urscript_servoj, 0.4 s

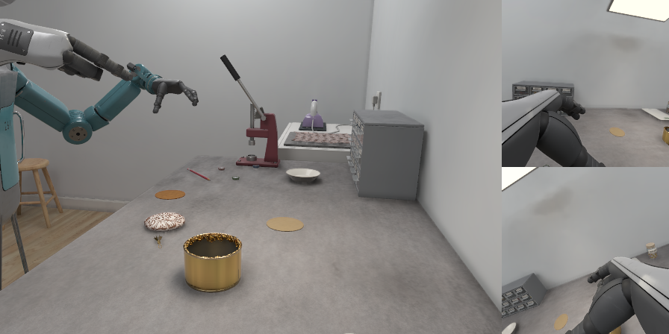R joints -11 43 87 140 88 -85 80, 343 -445 1113, 70 60 -40, 63 -77 -5, 72, tips 15 -12 123, 15 105 124, 6 44 76. L joints 53 23 -11 97 78 -73 19, 580 105 1012, -12 -79 -60, -90 34 -27, 96, tips 15 12 123, 21 -106 124, 4 -106 125. Torso joints 219. Camera 317 -1096 1120, 39 89 -24, 92 -39 2
servoj([-0.1990, 0.7447, 1.5154, 2.4393, 1.5357, -1.4864, 1.3967]) # right
rq_move(64) # right
set_thumb([0.015, -0.012, 0.123]) # right
set_index([0.015, 0.105, 0.124]) # right
set_middle([0.006, 0.044, 0.076]) # right
servoj([0.9167, 0.3991, -0.1883, 1.6969, 1.3535, -1.2805, 0.3381]) # left
rq_move(0) # left
set_thumb([0.015, 0.012, 0.123]) # left
set_index([0.021, -0.106, 0.124]) # left
set_middle([0.004, -0.106, 0.125]) # left
set_torso([0.219])

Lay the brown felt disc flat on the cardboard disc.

servoj([-0.1979, 0.7369, 1.3559, 2.4779, 1.4059, -1.3912, 1.4376]) # right
rq_move(120) # right
set_thumb([0.015, 0.001, 0.124]) # right
set_index([0.015, 0.086, 0.125]) # right
set_middle([0.006, 0.044, 0.075]) # right
